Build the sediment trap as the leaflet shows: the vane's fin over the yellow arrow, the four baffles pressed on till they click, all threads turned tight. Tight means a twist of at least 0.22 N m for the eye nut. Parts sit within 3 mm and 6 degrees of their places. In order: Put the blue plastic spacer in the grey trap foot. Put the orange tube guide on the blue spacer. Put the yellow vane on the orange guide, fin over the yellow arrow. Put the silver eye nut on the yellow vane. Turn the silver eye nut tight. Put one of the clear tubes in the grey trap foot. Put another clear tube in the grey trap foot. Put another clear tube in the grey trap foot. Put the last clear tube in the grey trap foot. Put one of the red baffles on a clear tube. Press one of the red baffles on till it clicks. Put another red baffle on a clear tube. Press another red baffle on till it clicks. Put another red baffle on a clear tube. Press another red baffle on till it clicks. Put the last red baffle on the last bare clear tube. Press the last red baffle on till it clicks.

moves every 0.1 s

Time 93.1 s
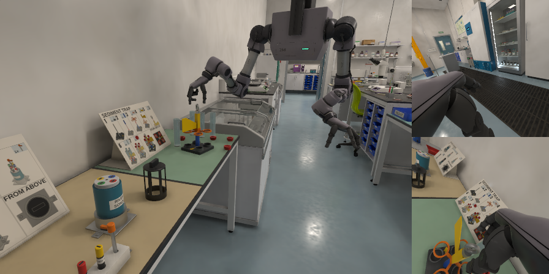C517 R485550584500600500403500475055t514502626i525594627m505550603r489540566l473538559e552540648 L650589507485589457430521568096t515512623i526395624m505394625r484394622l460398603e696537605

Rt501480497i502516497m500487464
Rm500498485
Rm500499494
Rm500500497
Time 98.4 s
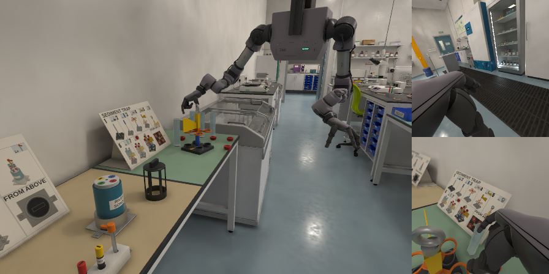C517 R475569603496594467400496503038t515510625i524583626m505544574r489540566l473538560e544521690 L650589507485589457430521568096t515512623i526395624m505394625r484394622l460398603e696537605

R531500531496519500500
R535499531496520500500
R537499530496520500500
R537499530496520500500
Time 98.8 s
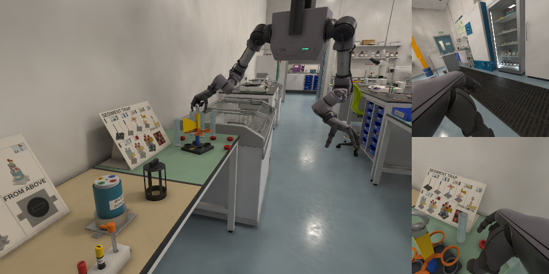C517 R488568616485592464405497531038t515510625i524583626m505544574r489540566l473538560e555518699 L650589507485589457430521568096t515512623i526395624m505394625r484394622l460398603e696537605

R534499529497519500500
R531499528497519500500
R528499525497519501500
R525499524496520501500
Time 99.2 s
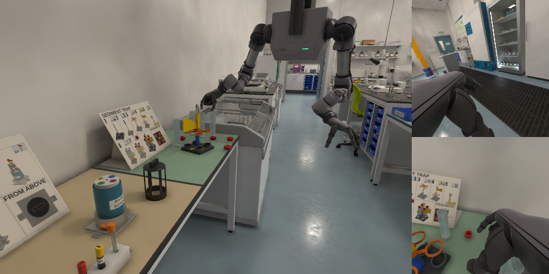C517 R501568628474590465417498556038t515510625i524583626m505544574r489540566l473538560e573519703 L650589507485589457430521568096t515512623i526395624m505394625r484394622l460398603e696537605

R524500524496520501500
R521500524497520501500
R519500522497520501500
R516501520497519501500
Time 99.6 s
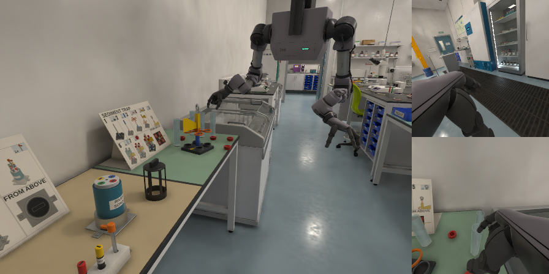C517 R510567638463588469437500577038t515510625i524583626m505544574r489540566l473538560e588521701 L650589507485589457430521568096t515512623i526395624m505394625r484394622l460398603e696537605

R515501519498519501500
R514502519498520501500
R512503516498520501500
R509503515498520501500
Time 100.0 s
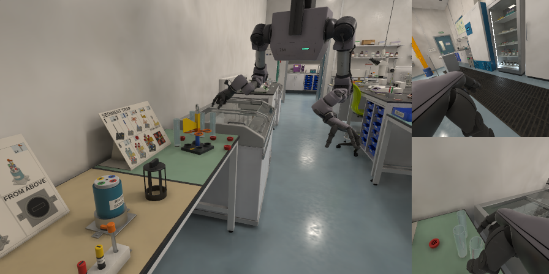C517 R515568646454586478461503592038t515510625i524583626m505544574r489540566l473538560e596522697 L650589507485589457430521568096t515512623i526395624m505394625r484394622l460398603e696537605

R507504512498519501500
R504505509499519501500
R501505505499515501500
R499505502500511500500
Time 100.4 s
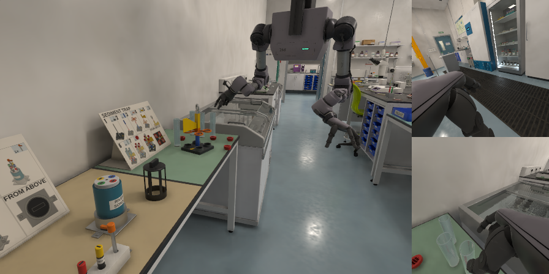C517 R517570650448585488486505599038t515510625i524583626m505544574r489540566l473538560e596526693 L650589507485589457430521568096t515512623i526395624m505394625r484394622l460398603e696537605

R499503501500507500500
R500502500
R500501500
hold
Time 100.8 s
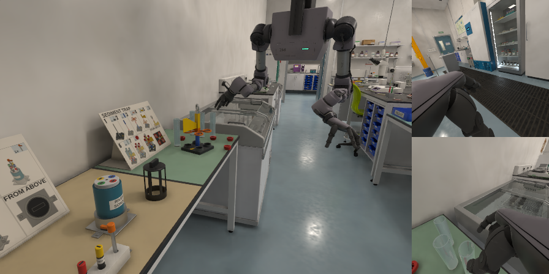C517 R517571651447585492492505600038t515510625i524583626m505544574r489540566l473538560e595527691 L650589507485589457430521568096t515512623i526395624m505394625r484394622l460398603e696537605

hold
hold
R495507499500501500500
R490515498i500498500
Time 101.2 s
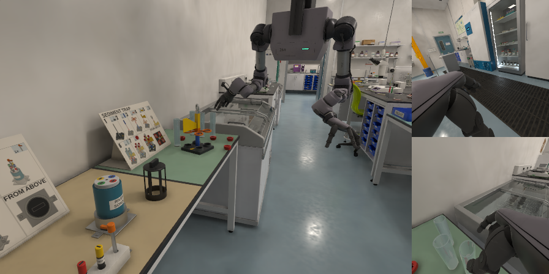C517 R515573651447585492493505600038t515510625i524583626m505544574r489540566l473538560e594528691 L650589507485589457430521568096t515512623i526395624m505394625r484394622l460398603e696537605

R487520497t500503500i500495500
R488521497500500499500
R490517498i500495500
R493511498t500502500i500495500
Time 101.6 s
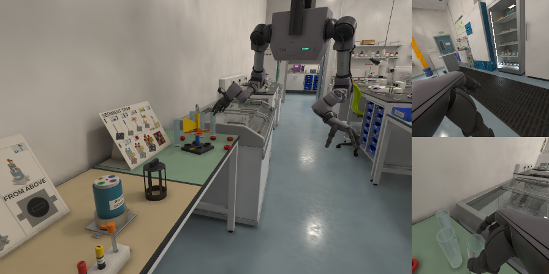C517 R511580649448585492493505600033t515513625i523577626m505544574r489540566l473538560e589530689 L650589507485589457430521568096t515512623i526395624m505394625r484394622l460398603e696537605

R497505499t500502500i500495500
Rt500503500i500495500
Rt500504500i500495500
Rt500505500i500495500
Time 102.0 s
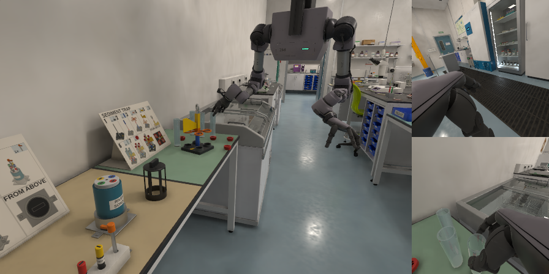C517 R510581649448585492493505600026t515516625i523571626m505544574r489540566l473538560e588531688 L650589507485589457430521568096t515512623i526395624m505394625r484394622l460398603e696537605

Rt500505500i500495500
Rt500505500i500495500
R500499500t500504499i500496499l500500499
R500497500t500511498i499490497m500500498r500500498l500500498
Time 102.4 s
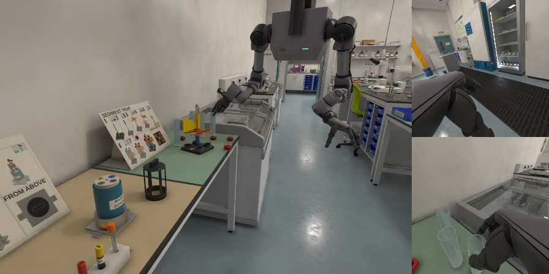C517 R510581649448585492493505600023t515518625i522569626m505544574r489540566l473538559e588530688 L650589507485589457430521568096t515512623i526395624m505394625r484394622l460398603e696537605

R499495499500499500500t501517496i499484495m500500497r500500497l500500497
R498489495500498500500t502518496i499483495m500500497
R495482491500496500500t503519496i498482494m500500497r500500497l500500498
R491476483500494500500m500500497r500500497l500500498
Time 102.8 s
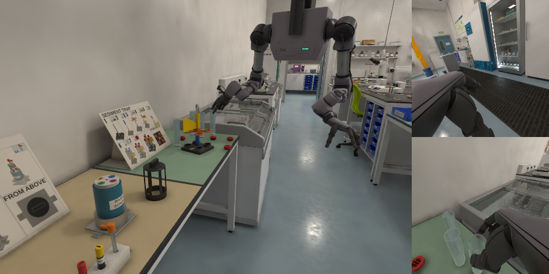C517 R509575647449585490489505599021t513520624i522568625m505544570r489540563l473538557e587531689 L650589507485589457430521568096t515512623i526395624m505394625r484394622l460398603e696537605

R487474476500492500500m500500497l500500498
R484472469500490500500t504518496m500500497r500500497l500500498
R482472465500489500500
R480471462500487500500t505518496m500500497r500501497l500501498
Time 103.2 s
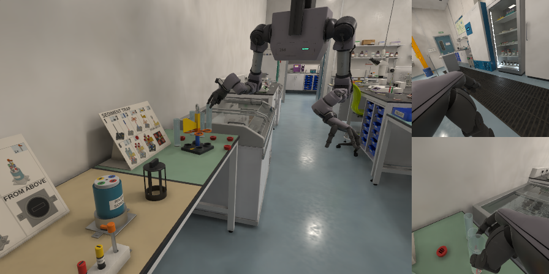C517 R502564633451585482474505596021t514520624i522568625m505544567r489540559l473538554e582535681 L650589507485589457430521568096t515512623i526395624m505394625r484394622l460398603e696537605

R480472461500487500500
R480474461500487500500m500500497r500501498l500501498
R478475460499487500500
R477479460499488500500
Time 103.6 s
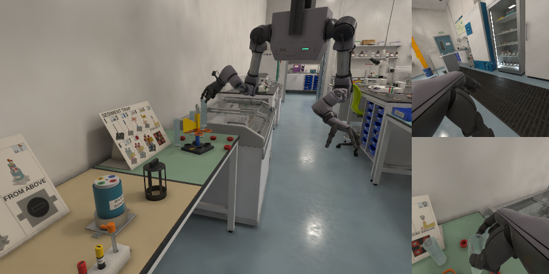C517 R494553616455585473456505590021t515520624i522568625m505544564r488541557l473539552e574541668 L650589507485589457430521568096t515512623i526395624m505394625r484394622l460398603e696537605

R477482461499490501500m500501499r500501499l500501499
R480489465499492501500
R482495469500493500500
R486501477500494500500
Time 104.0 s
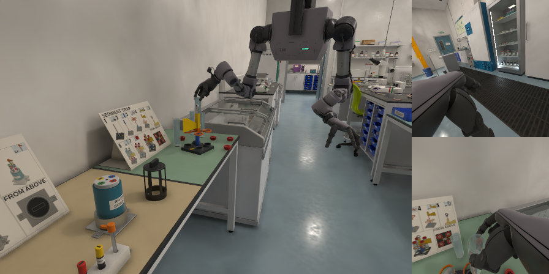C517 R485549602459585468446506584021t515520624i522568625m505545563r488542556l472540551e566543653 L650589507485589457430521568096t515512623i526395624m505394625r484394622l460398603e696537605

R490504484499495500500
R496506493
R498505497
hold
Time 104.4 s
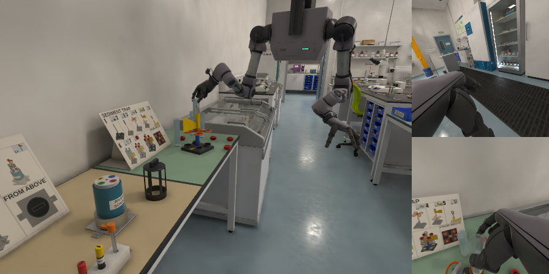C517 R483551599460585466444506582021t515520624i522568625m505545563r488542556l472540551e565543651 L650589507485589457430521568096t515512623i526395624m505394625r484394622l460398603e696537605

hold
hold
hold
R500501501
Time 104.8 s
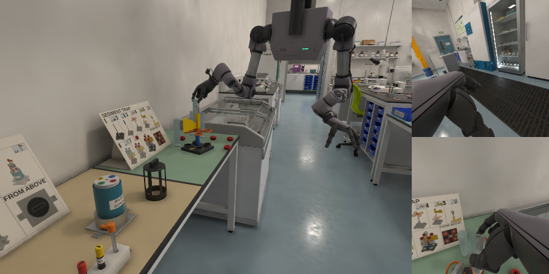C517 R483551599460585466444506582021t515520624i522568625m505545563r488542556l472540551e565543650 L650589507485589457430521568096t515512623i526395624m505394625r484394622l460398603e696537605

R500503501
R500506500
R500509500
R500510500500499500500
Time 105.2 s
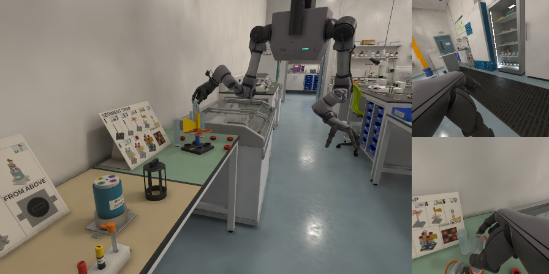C517 R483554599460585466444506582021t515520624i522568625m505545563r488542556l472540551e566543651 L650589507485589457430521568096t515512623i526395624m505394625r484394622l460398603e696537605

R500507500
hold
hold
hold
hold
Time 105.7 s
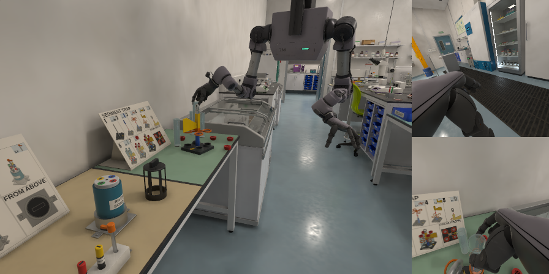C517 R483556599460585466443506582021t515520624i522568625m505545563r488542556l472540551e566544652 L650589507485589457430521568096t515512623i526395624m505394625r484394622l460398603e696537605

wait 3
R500501500
R500512500
R499524500
R500533501
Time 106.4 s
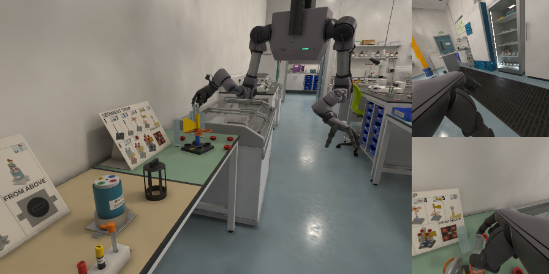C517 R483560599460585466443506582021t515520624i522568625m505545563r488542556l472540551e568544653 L650589507485589457430521568096t515512623i526395624m505394625r484394622l460398603e696537605

R500535501
R500529500
R500521500
R500515500
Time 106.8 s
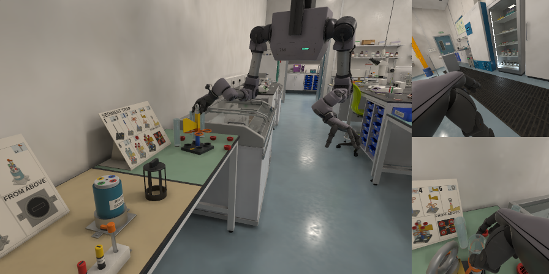C517 R483572599460585466443506582021t515520624i522568625m505545563r488542556l472540551e571544654 L650589507485589457430521568096t515512623i526395624m505394625r484394622l460398603e696537605

R500511500
R500507500
R500505500
hold
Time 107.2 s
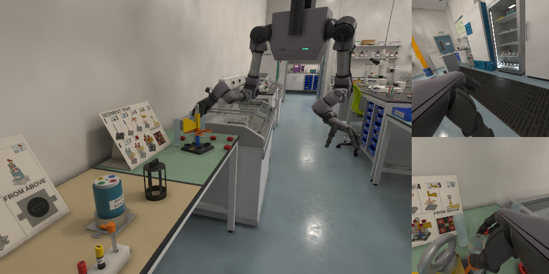C517 R483576599460585466443506582021t515520624i522568625m505545563r488542556l472540551e572544654 L650589507485589457430521568096t515512623i526395624m505394625r484394622l460398603e696537605

hold
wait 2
R500501500t503514497i499486496r500501500
R500502500t501505499i500495499
Rt500499500i500501500r500499500
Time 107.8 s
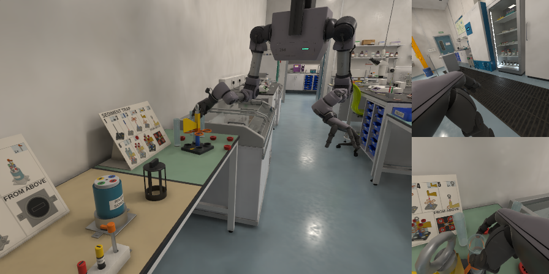C517 R483577599460585466443506582022t515519624i522568625m505545563r488543556l472540551e572544654 L650589507485589457430521568096t515512623i526395624m505394625r484394622l460398603e696537605

Rr500499500
Ri500501500
Rt500499500i500501500
Rt500497500i500503500
Rt500493500i501508500m500499503r500499503l500499502
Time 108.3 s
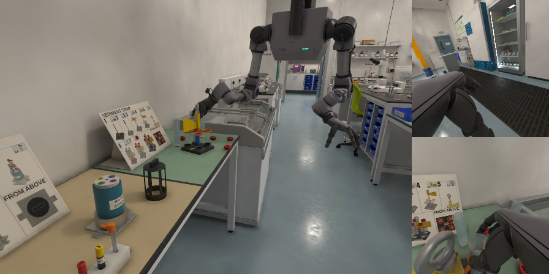C517 R483577599460585466443506582027t515516624i523572626m505545563r488542556l472540551e572544654 L650589507485589457430521568096t515512623i526395624m505394625r484394622l460398603e696537605

Rt500495500i501508500m500500506r500499505l500499504
Rt500498500m500500506r500499505l500499504
Rt500501500m500500506r500499506l500499505
R503494503m500499505r500499505l500499504
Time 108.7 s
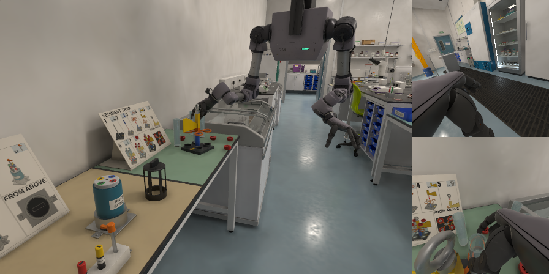C517 R483577599460585466443506582033t515513624i523579626m505544571r489540563l473538557e572544654 L650589507485589457430521568096t515512623i526395624m505394625r484394622l460398603e696537605

R507485506m500499504r500500504l500499503
R504483509500497501500t500497500i500504500
R496485511500492501500l500500501
R483488513500487501500i500503500
